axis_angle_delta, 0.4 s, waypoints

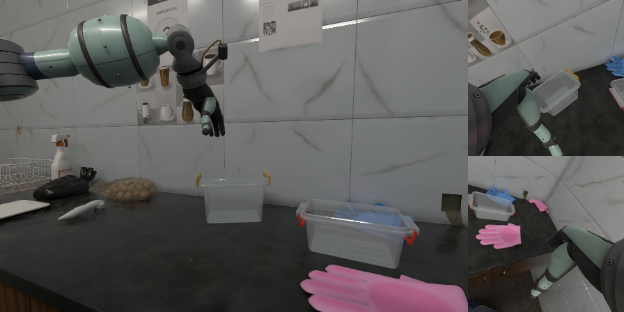R 447 77 1151, 0 0 -100, 100 0 0, 96, tips 15 -12 123, 21 106 124, 4 106 125, -13 107 122. L 463 587 1111, 13 -9 -99, -50 -87 1, 96, tips 15 36 106, 21 -129 107, 4 -130 108, -13 -131 105. Camera 298 60 1117, 38 92 -9, 93 -38 -1

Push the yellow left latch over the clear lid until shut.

done
